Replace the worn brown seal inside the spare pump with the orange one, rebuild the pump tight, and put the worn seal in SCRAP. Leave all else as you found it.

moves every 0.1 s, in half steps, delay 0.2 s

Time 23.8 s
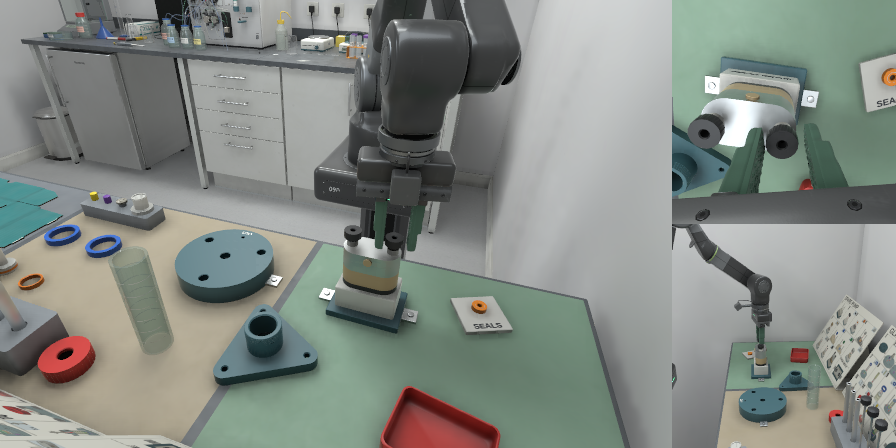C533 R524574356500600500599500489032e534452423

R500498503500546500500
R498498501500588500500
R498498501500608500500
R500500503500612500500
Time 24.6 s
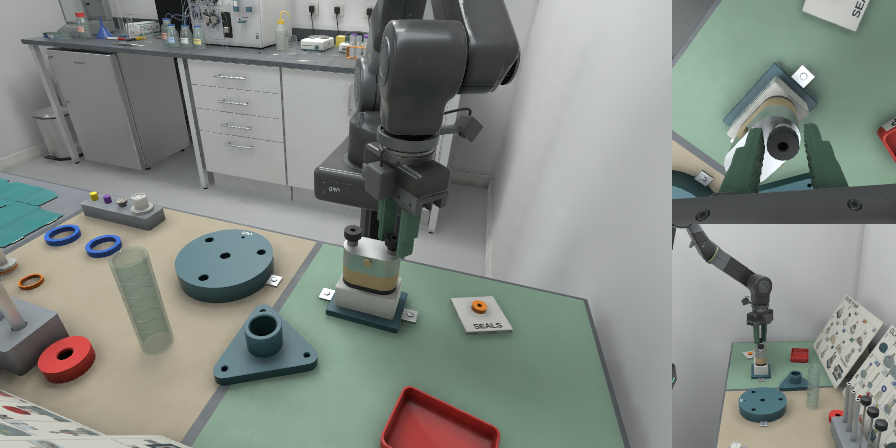C533 R524574356501600500529500404032e534452423

R500498503500612500500
R500498503500614500500
R498500501500614500500
R500498503500612500500
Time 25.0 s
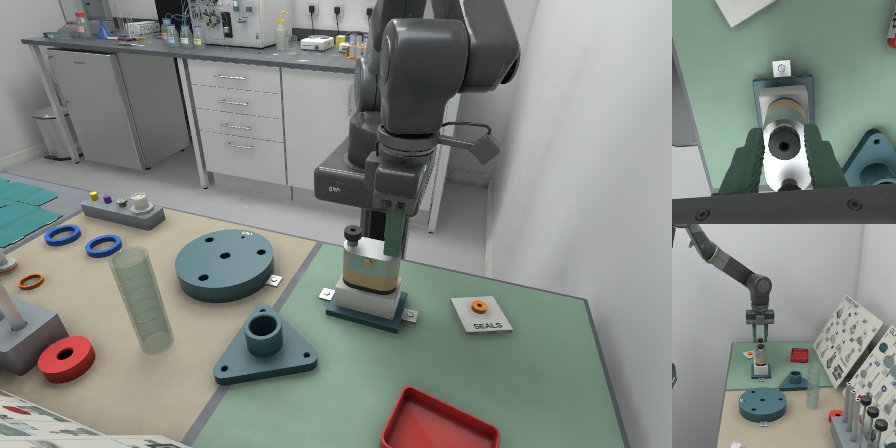C533 R524574356500600500448500415032e534452423

R500498503500612500500
R501498502500612500500
R500500500500612500500
R498500501500612500500
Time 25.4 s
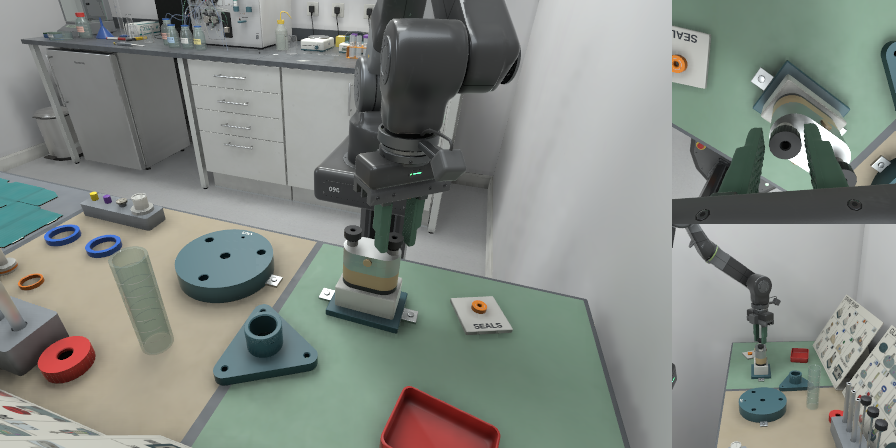C533 R524574356500600500402500482032e534452423

R500498503500612500500
R500498503498612501500
R500498503498612501500
R500498503500612500500
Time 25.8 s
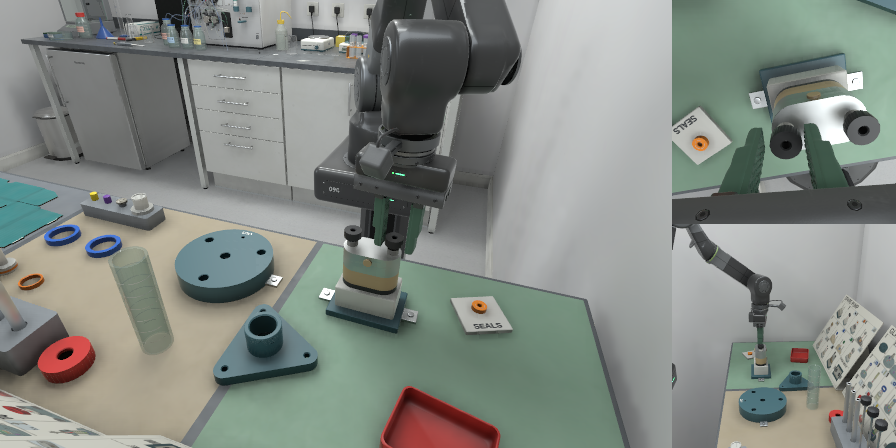C533 R524574356500600500421500561032e534452423

R500498503500612500500
R498500501500612500500
R500500503498612501500
R500498503498612501500
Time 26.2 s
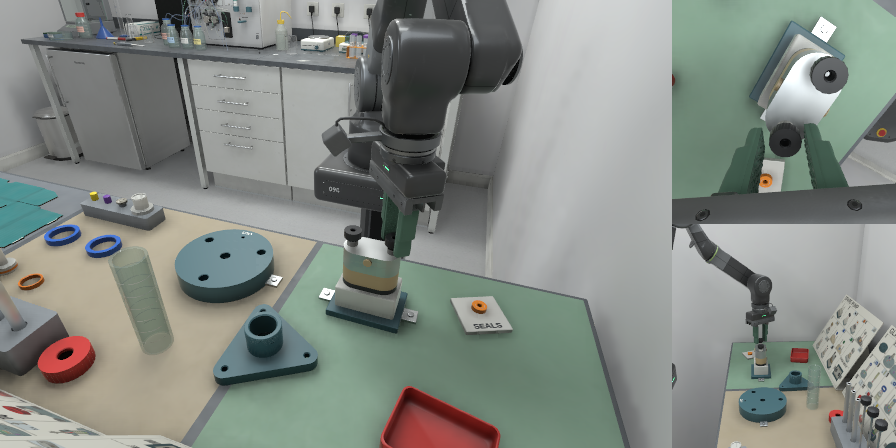C533 R524574356500600501492499600032e534452423

R500498503500612500500
R498498501499612498500
R498498501498612501500
R500498503498604501500
